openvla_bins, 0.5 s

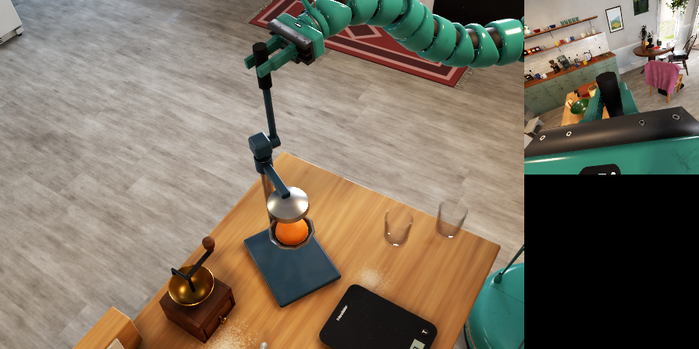R -9 -203 966, -76 59 -25, -61 -54 58, 28. Camera 1142, -9 -66 -75

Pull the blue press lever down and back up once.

130 129 127 128 128 128 43
